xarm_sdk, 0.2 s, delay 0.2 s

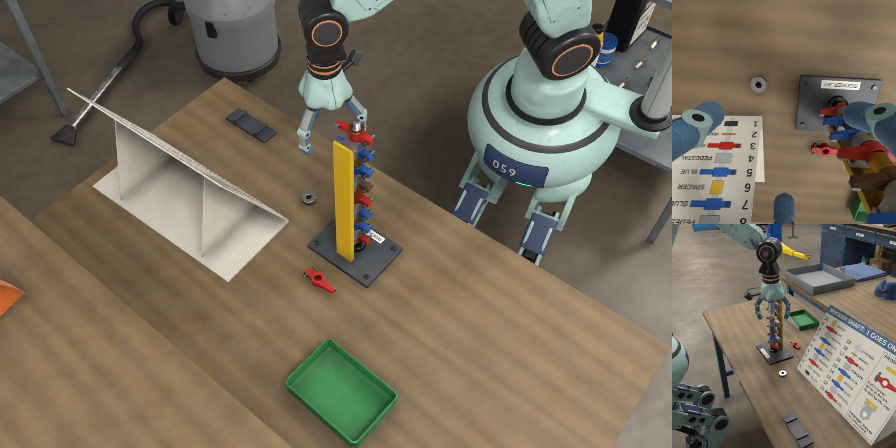R 325 -300 241, 1 -1 -100, 57 82 0, 98, tips 0 -57 147, 49 28 147, -50 29 147. Base. Camera 1076 217 1171, -49 -33 -80, -53 85 -2
arm.set_servo_cartesian([325.1, -299.6, 241.1, -180.0, 0.5, 145.1])
arm.set_gripper_position(585)
arm.move_thumb(0.0, -56.8, 146.6)
arm.move_index(48.9, 28.5, 146.7)
arm.move_middle(-49.6, 28.8, 147.0)
base.move(0.0, 0.0, 0.0)

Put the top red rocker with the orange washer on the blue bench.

arm.set_servo_cartesian([325.6, -268.6, 334.6, -180.3, -0.1, 114.0])
arm.set_gripper_position(588)
arm.move_thumb(0.0, -57.0, 146.6)
arm.move_index(49.7, 28.1, 146.3)
arm.move_middle(-50.0, 29.0, 146.7)
base.move(-0.2, 0.1, 0.0)
